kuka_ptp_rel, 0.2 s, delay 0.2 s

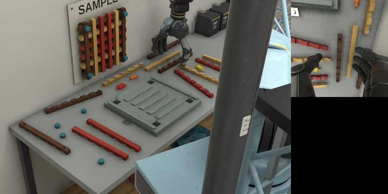R joints 38 63 33 70 -31 53 -24, 865 -288 900, 8 5 -100, 93 35 9, 96, tips 0 -66 176, 30 55 178, 0 53 178, -30 55 178. Torso joints 558. Camera -377 513 1676, 73 -40 -56, -47 -88 2

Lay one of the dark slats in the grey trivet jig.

PTP_REL {A1 -0.04, A2 0.05, A3 -0.03, A4 -0.05, A5 0.00, A6 -0.01, A7 0.00}
GRIP(63.9)
SET_thumb({thumb_x 0.0, thumb_y 5.1, thumb_z -0.5})
SET_index({index_x 0.0, index_y -7.3, index_z 0.0})
SET_middle({middle_x 0.0, middle_y -7.3, middle_z 0.0})
SET_ring({ring_x 0.0, ring_y -7.6, ring_z 0.0})
